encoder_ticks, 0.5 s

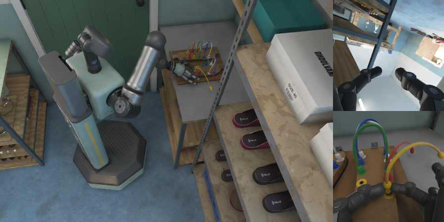R joints 132 -14 -145 114 -79 -16 -27, 612 -185 835, 76 -55 -36, -58 -81 1, 6, tips 0 -14 130, 23 78 145, 0 10 132, -23 77 145. L joints 35 27 -136 67 -69 41 -126, -82 306 407, -99 -9 -7, 11 -95 -30, 21, tips 0 20 145, 23 -101 130, 0 -19 147, -23 -102 129. Torso joints 481. Base. Camera -277 -879 2089, 37 39 -84, 76 -64 4
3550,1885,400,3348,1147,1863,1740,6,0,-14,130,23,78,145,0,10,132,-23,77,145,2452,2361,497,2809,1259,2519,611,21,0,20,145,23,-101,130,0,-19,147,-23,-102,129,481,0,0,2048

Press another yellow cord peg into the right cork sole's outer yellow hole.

3537,1880,394,3343,1146,1858,1748,0,0,-1,121,23,78,145,0,-11,117,-23,77,145,2452,2360,497,2809,1259,2519,611,21,0,20,145,23,-103,129,0,-18,147,-23,-102,129,481,0,0,2048
